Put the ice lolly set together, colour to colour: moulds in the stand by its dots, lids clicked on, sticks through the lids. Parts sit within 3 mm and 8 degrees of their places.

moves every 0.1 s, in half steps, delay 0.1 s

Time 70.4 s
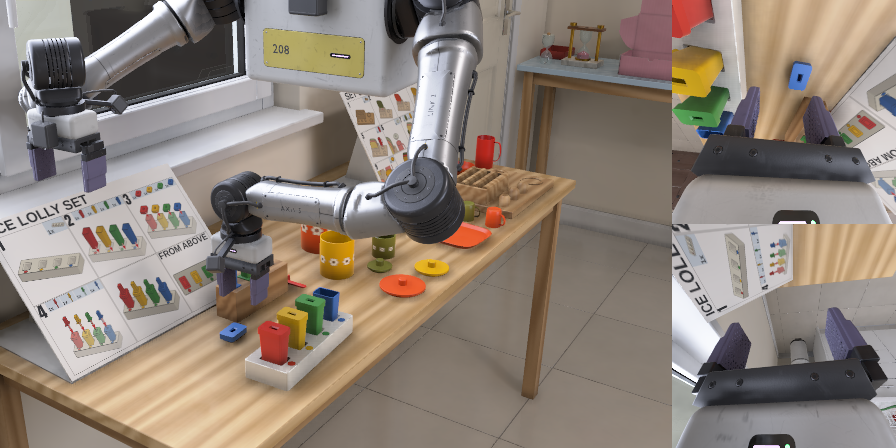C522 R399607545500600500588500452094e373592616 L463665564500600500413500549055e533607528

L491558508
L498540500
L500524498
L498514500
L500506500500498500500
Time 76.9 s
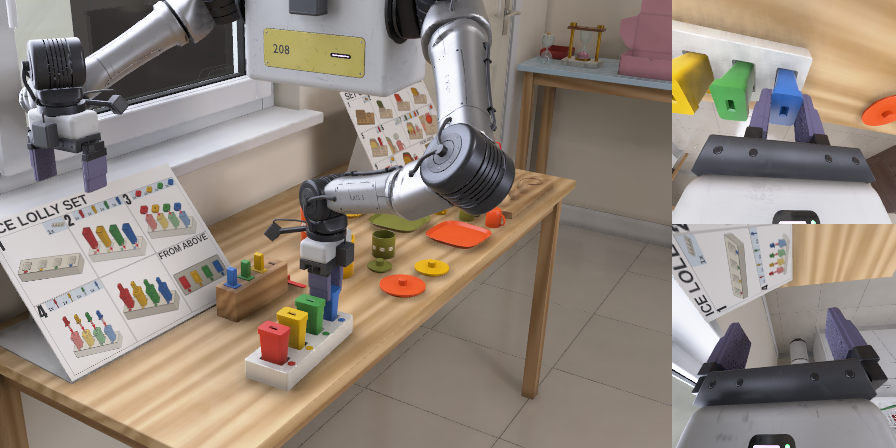C522 R400607545500600500588500452094e373592616 L498668573500600500549500587030e547590515

L500502500
hold
hold
L500500498500500500510
L500500498500500500509
L500498498
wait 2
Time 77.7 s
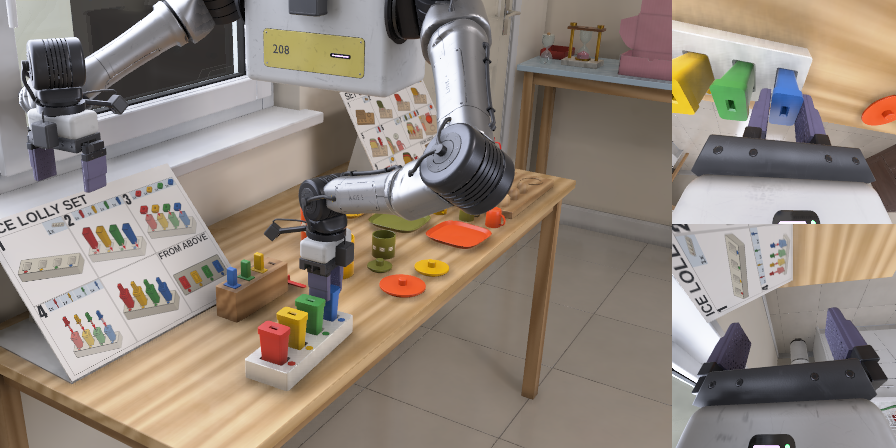C522 R400607545500600500588500452094e373592616 L498668573500600500549500587037e547590515

L500498500
L498484502
L497472509
L492470536500502500500
L485478566500506500500
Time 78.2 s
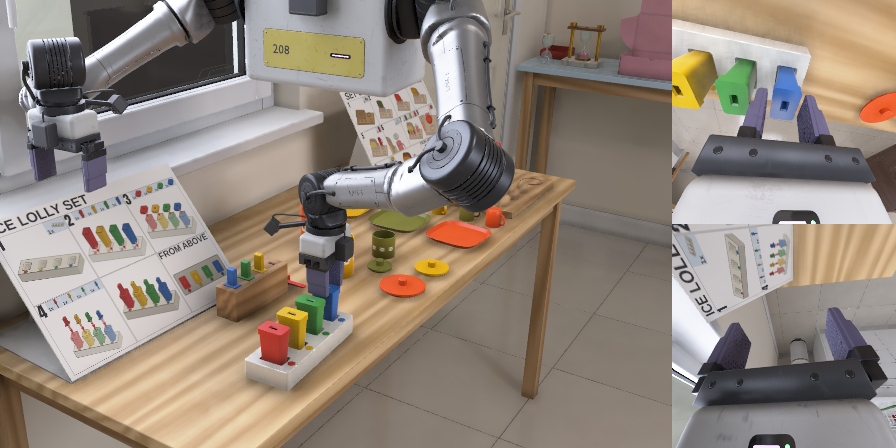C522 R400607545500600500588500452094e373592616 L498666573500600500549500587039e546588514

L478488589500510500500
L477496598500512500500
L477504600500514500500e424560554
L479516597500514500500
L480536591500514500500
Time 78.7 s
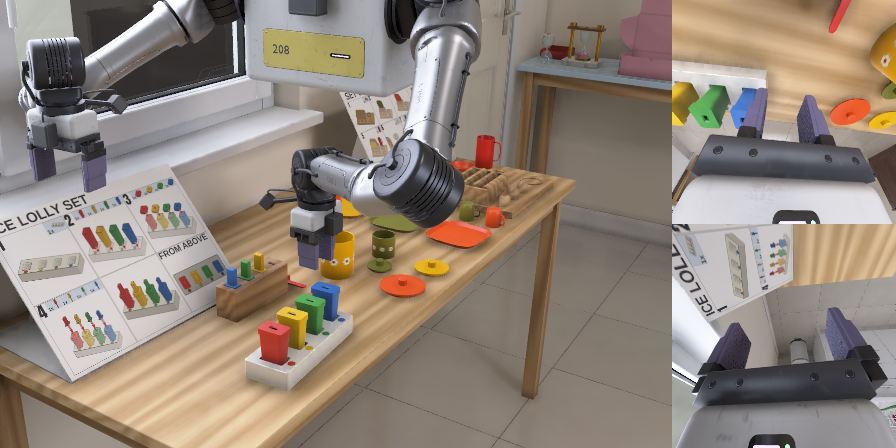C522 R399607545500600500588500452094e373592616 L493662594500600500556500583039e530599523

L483556576500512500500
L488562549500510500500
L494560525
L499548508500504500500
L498534502
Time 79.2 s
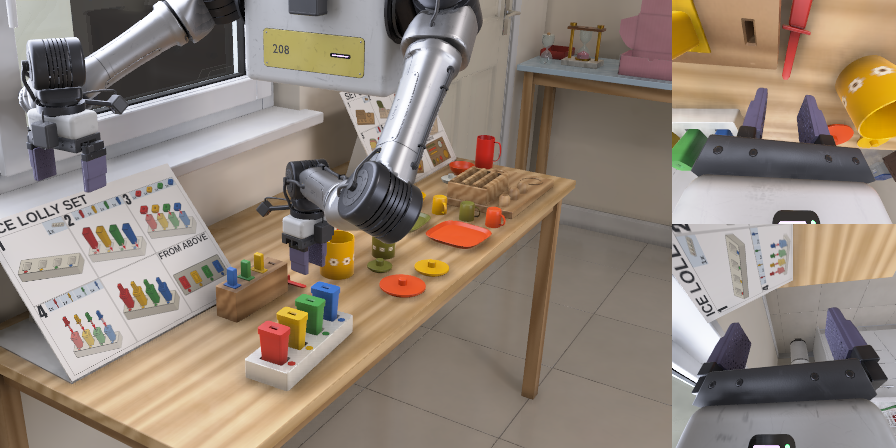C522 R400607545500600500588500452094e373592616 L490675611500600500564500577039e519611537

L498520500
L500512500
hold
hold
hold
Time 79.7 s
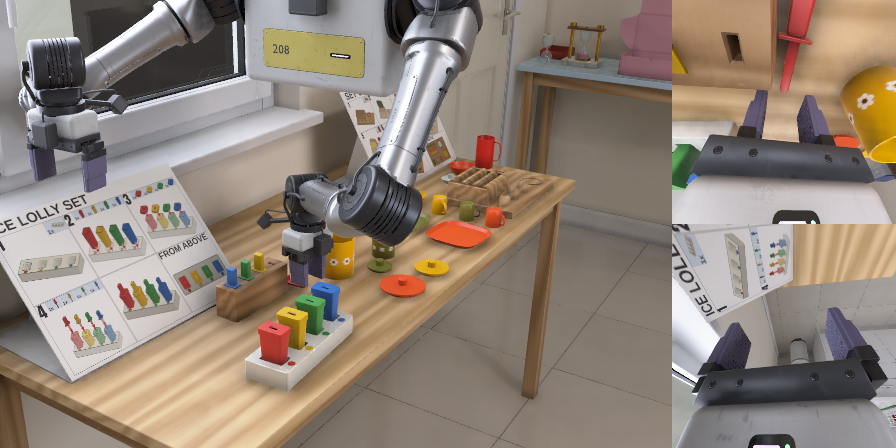C522 R400607545500600500588500452094e373592616 L489680611500600500565500576039e519613538

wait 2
L500510498500500500482
L498522498
L500528500e510512508
L500528500
L500522500
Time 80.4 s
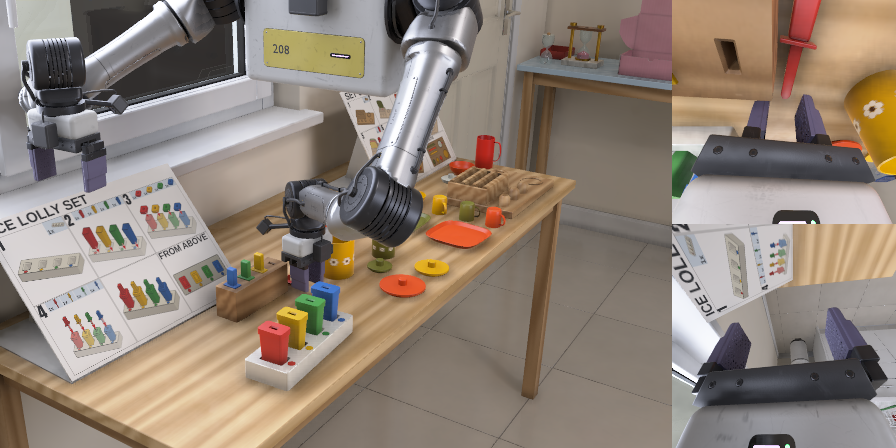C522 R400607545500600500588500452094e373592616 L489683611500600500565500576033e520614539

L498514500
L498506500
hold
hold
L500500500500500500479
hold
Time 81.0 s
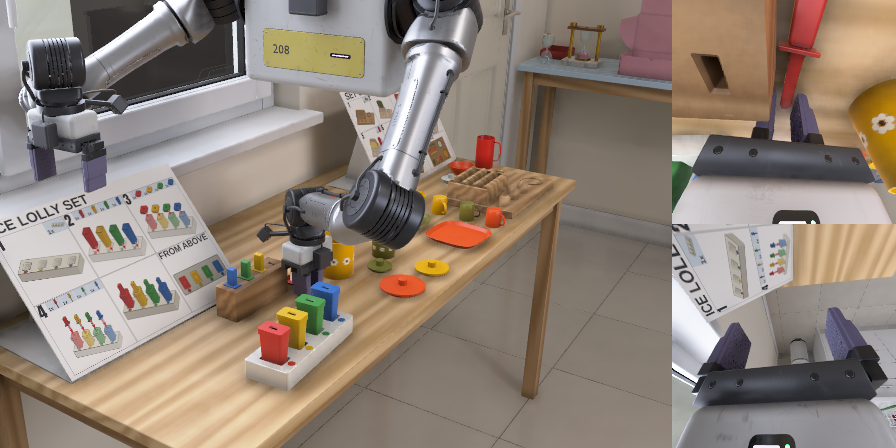C522 R400607545500600500588500452094e373592616 L489687611500600500565500576021e521615540

hold
hold
hold
hold
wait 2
L500480498
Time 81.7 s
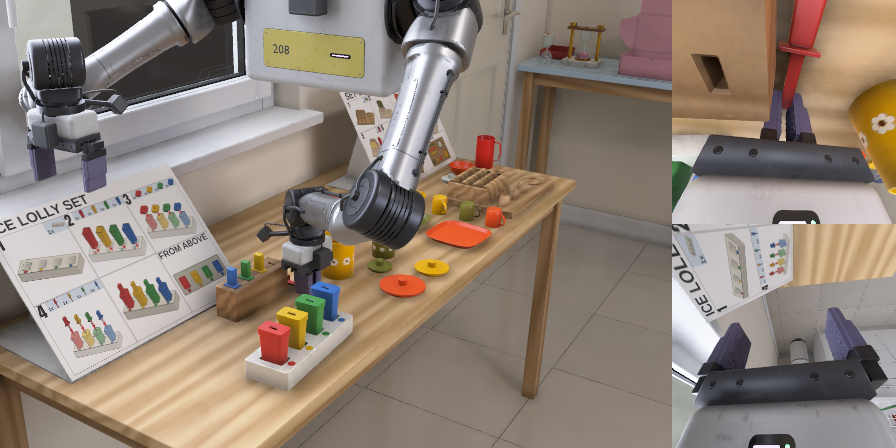C522 R400607545500600500588500452094e373592616 L489687611500600500565500576010e520615540

L500456498
L497428496
L497408494
L491396485e486462468
L485398472500496500500
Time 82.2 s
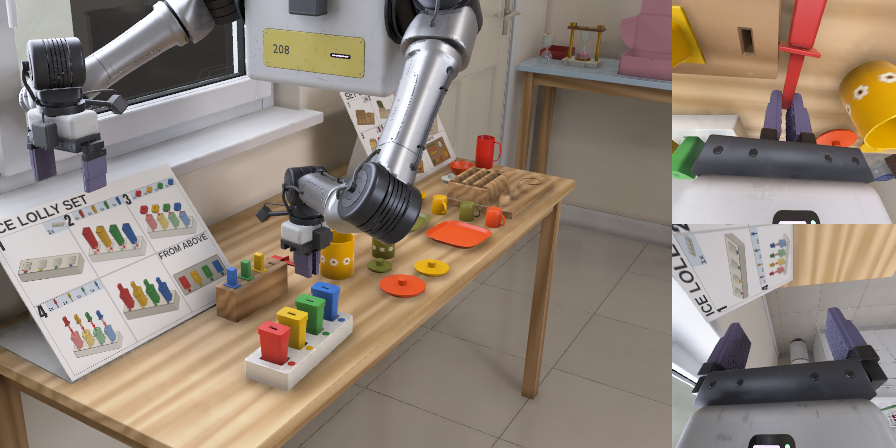C522 R400607545500600500588500452094e373592616 L489677611500600500565500576010e518610536

L475412452500484500500
L466430437500472500500
L460452426500458500500
L458474422500450500500e539478469
L455494421500446500500e543490478
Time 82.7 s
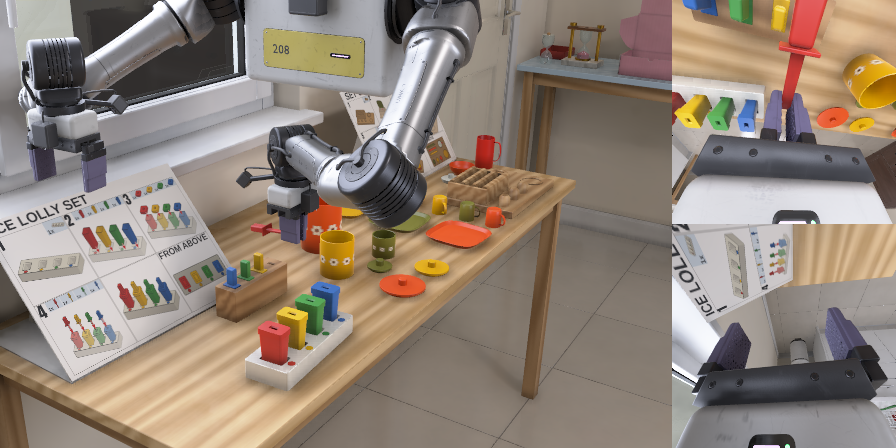C522 R400607545500600500588500452094e373592616 L483654600500600500554500584010e520599526

L455508421500446500500
L458524422500446500500
L461540428500446500500
L467558441500446500500
L473572454498446500500
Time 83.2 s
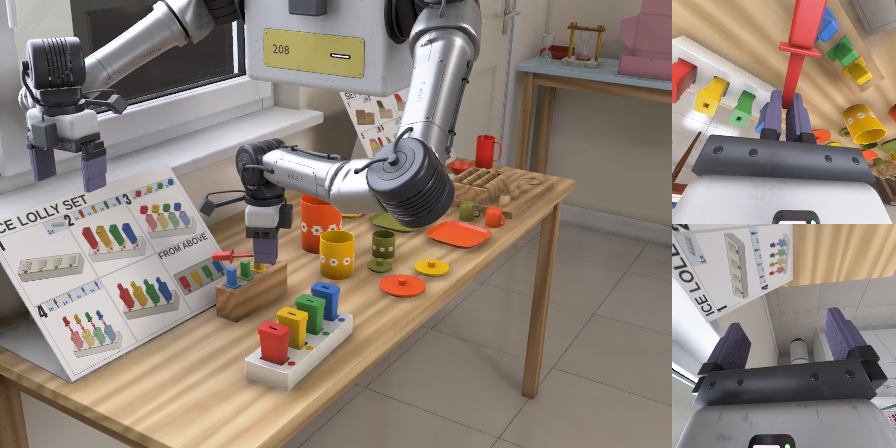C522 R400607545500600500588500452094e373592616 L471656578500600501503499600010e529598522

L482582469498446500500
L488588480498450502500
L494586489500462502500
L497576496500476502500
L500556500500488500500
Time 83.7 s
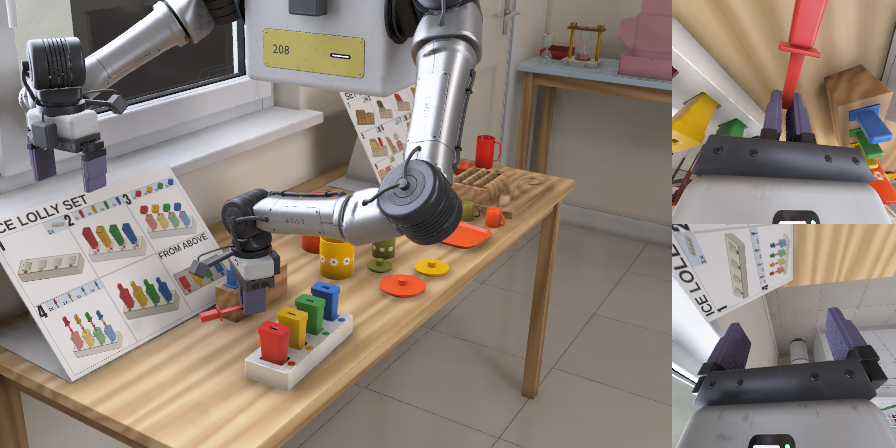C522 R400607545500600500588500452094e373592616 L466677570500600500459500591010e533608529

L500538502498496500500
L500524502
L500514500
hold
L500502500
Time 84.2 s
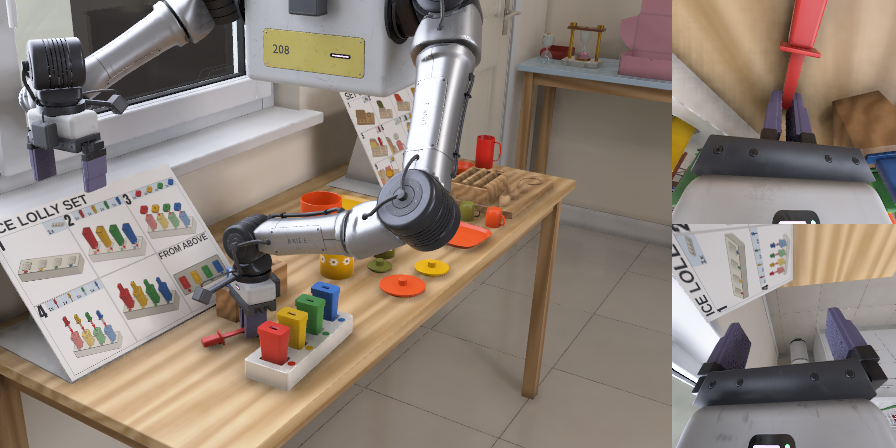C522 R400607545500600500588500452094e373592616 L466687570500600500454500589010e533612533

hold
hold
L500500498500500500528
L500498498
hold
hold
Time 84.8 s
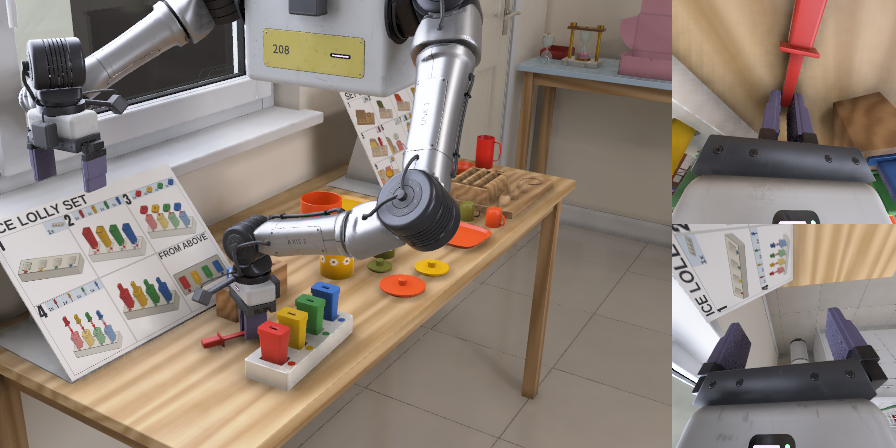C522 R400607545500600500588500452094e373592616 L466687569500600500454500589012e533612533

hold
L500496500
L500480500
L498466498502500498500
L486464492504500491500
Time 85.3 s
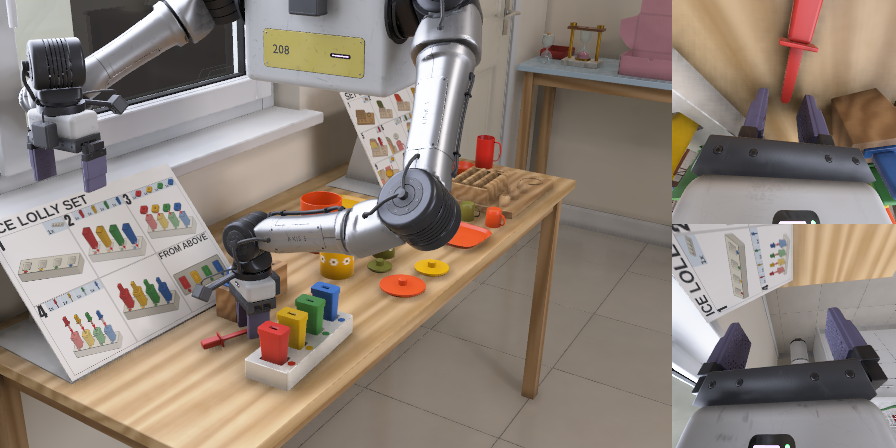C522 R400607545500600500588500452094e373592616 L466685570500600500454500589038e533612532

L475472486509500482500
L469480485513500473500
L469486485517500469500
L469490485518500466500
L469490483516500467500
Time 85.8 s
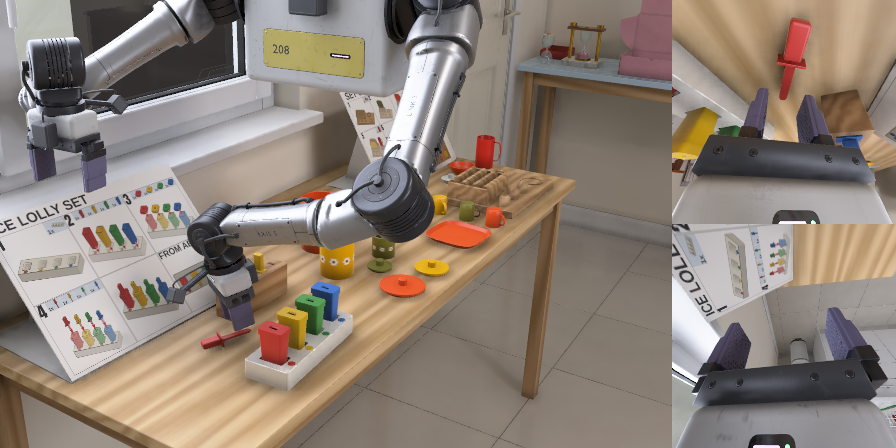C522 R400607545500600500588500452094e373592616 L460679566521597510454500589038e524608531

L467492484517500469500
L467494486517500469500
L471496487515500471500
L473496487512500477500
L477502488507500484500
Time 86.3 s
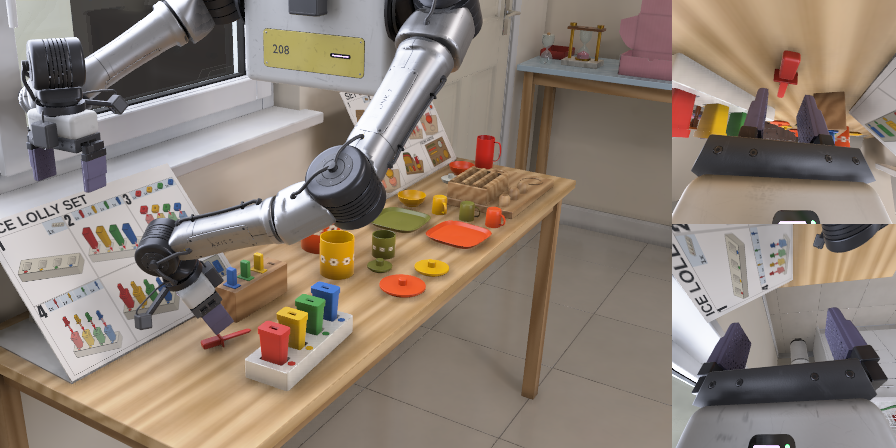C522 R399607545500600500588500452094e373592616 L451677562546585524454500589038e506606539

L480506489503500491500
L489510494
L496510499
hold
hold
